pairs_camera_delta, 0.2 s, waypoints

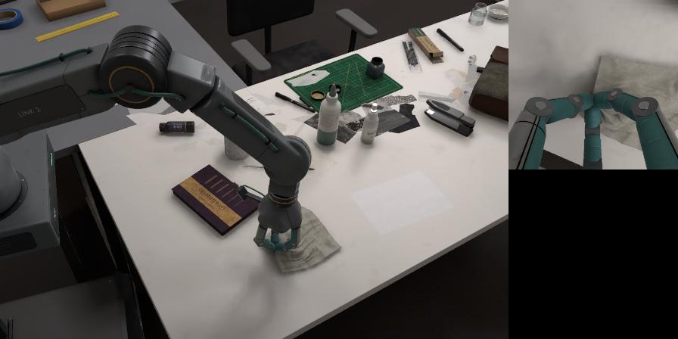R 46 164 1095, -6 72 69, 85 -32 42, 1, tips 0 -9 144, 8 4 143, -7 3 143. Camera 1683, 0 -70 -71

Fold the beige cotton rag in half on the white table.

position x=-1 y=-1 z=-2 rotation rx=+0.0 ry=-0.1 rz=+0.1 grip=-1 thumb thumb_x=+0 thumb_y=+7 thumb_z=-4 index index_x=-10 index_y=-5 index_z=-6 middle middle_x=+9 middle_y=-4 middle_z=-5
